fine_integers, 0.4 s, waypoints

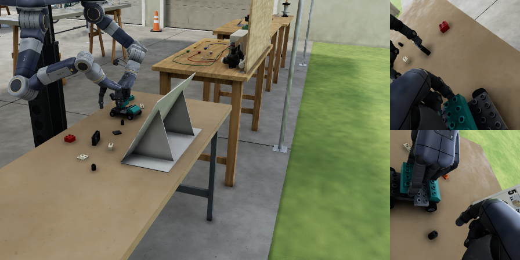R 439 -172 111, 0 0 -100, 55 84 0, 55, tips 15 -1 124, 15 94 125, 6 43 74, -10 40 66, -22 39 59. L 395 -25 68, -1 -1 -100, -2 100 -1, 39, tips 14 -10 124, 15 -82 125, 6 -45 62, -11 -43 56, -22 -42 51. Base. Camera 1378 -1465 684, -35 85 -40, 92 40 4
43930,-17190,11129,-8951,-30085,13,5492,1465,-104,12445,1514,9435,12524,645,4340,7400,-983,3985,6568,-2154,3868,5941,39478,-2517,6838,239,-31340,106,3889,1406,-959,12433,1468,-8216,12536,612,-4482,6226,-1052,-4328,5577,-2202,-4189,5112,0,0,0

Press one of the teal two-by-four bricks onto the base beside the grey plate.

43927,-17174,11134,-8951,-30082,21,5535,1468,-129,12444,1521,9472,12520,646,4373,7377,-984,3988,6572,-2121,3935,5907,39434,-2422,5131,330,-31351,114,2338,1516,-3251,12138,1682,-6008,12177,613,-4484,6218,-1075,-4363,5549,-2159,-4183,5113,-1,2,3
